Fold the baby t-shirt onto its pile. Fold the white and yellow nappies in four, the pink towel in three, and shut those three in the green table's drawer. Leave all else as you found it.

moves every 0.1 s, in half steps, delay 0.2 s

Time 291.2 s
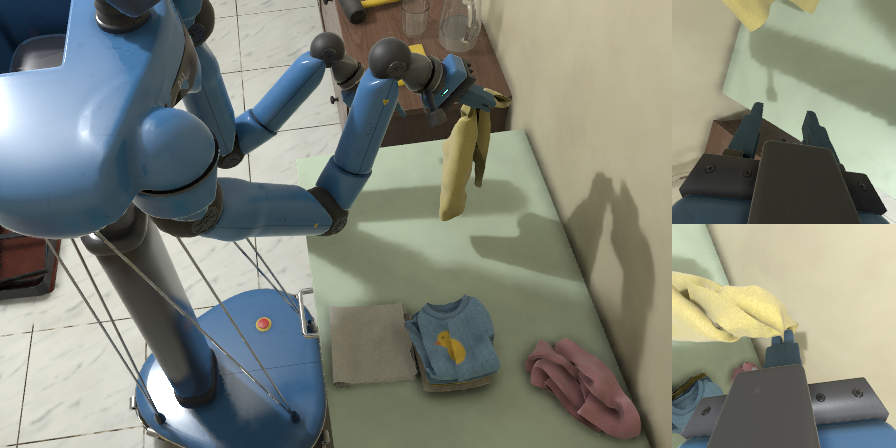C554 R564739491581557510557418507002e483772456 L522799538560577480421554470051e425798522

hold
L500500500
hold
hold
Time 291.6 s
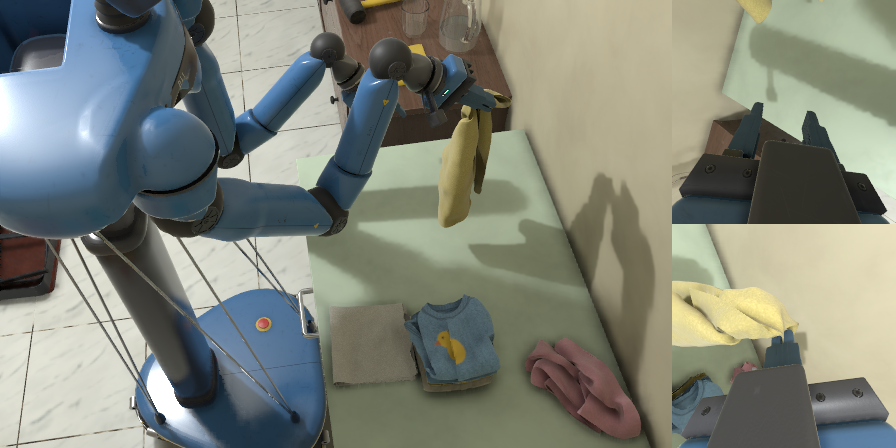C554 R564739491581557510557418507002e483773456 L522799538560577480421554470051e425798522

hold
L500498500
hold
hold
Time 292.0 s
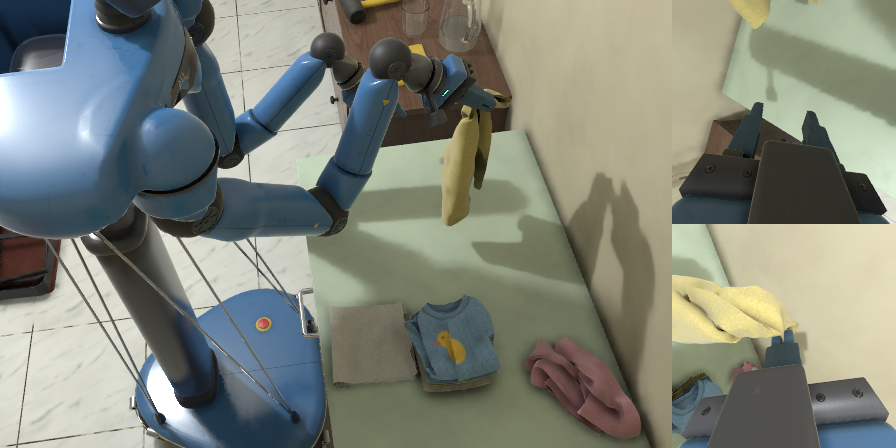C554 R564739491581557510557418507002e483773456 L522799538560577480421554470051e425798522

L500500500
hold
hold
hold
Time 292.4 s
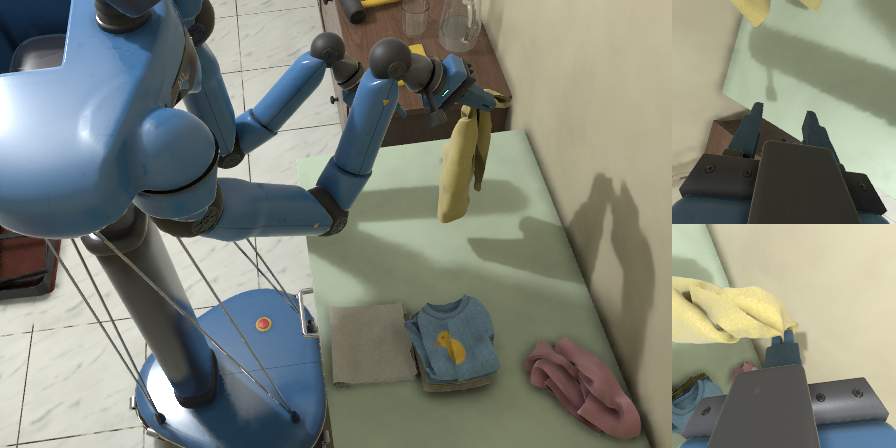C554 R564739491581557510557418507002e483773456 L522799538560577480421554470051e425798522

hold
hold
hold
hold
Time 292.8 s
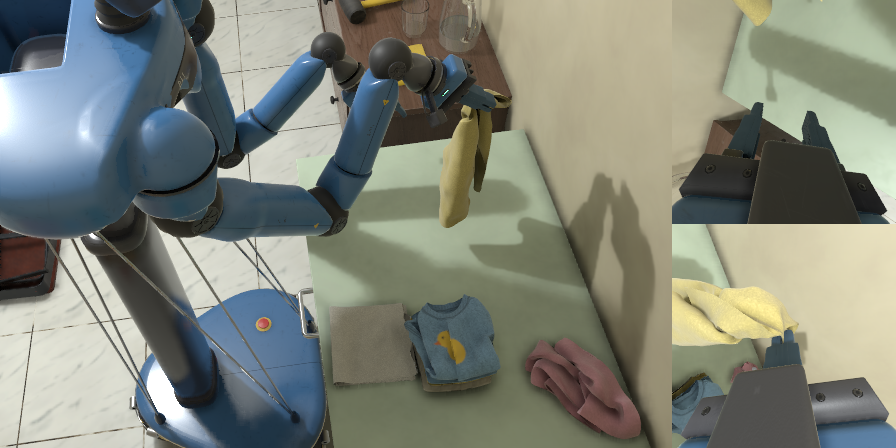C554 R564739491581557510557418507002e483773456 L522799538560577480421554470051e426798522

hold
hold
hold
hold
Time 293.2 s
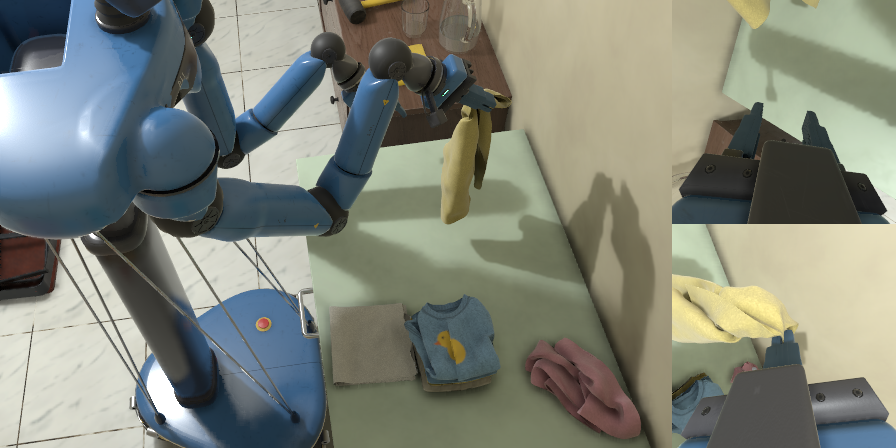C554 R564739491581557510557418507002e483773456 L522799538560577480421554470051e425798522

hold
hold
hold
hold
